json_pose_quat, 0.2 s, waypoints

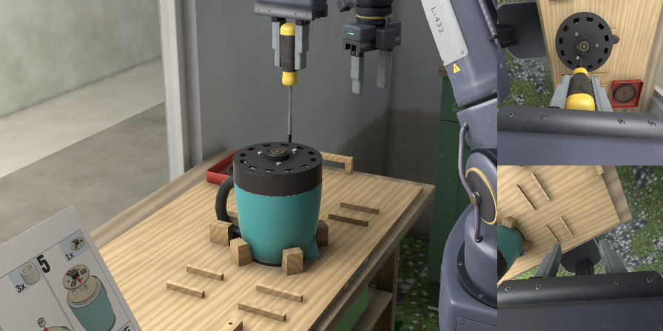R 427 -290 254, 0 1 -100, -42 -91 -1, 56. L 477 -36 355, 0 1 -100, 99 -15 0, 29. Base. Camera -36 1041 652, 45 -81 -38, -88 -48 -2
{"right": {"position": [0.427, -0.290, 0.254], "rotation": [0.003, -0.976, 0.217, 0.001], "gripper": 0.056}, "left": {"position": [0.477, -0.036, 0.355], "rotation": [0.004, -0.758, -0.652, -0.001], "gripper": 0.029}, "base": [0.000, 0.000, 0.000]}

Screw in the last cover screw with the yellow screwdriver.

{"right": {"position": [0.427, -0.289, 0.254]}, "left": {"position": [0.471, -0.039, 0.354], "rotation": [0.005, -0.594, -0.804, -0.002], "gripper": 0.000}}
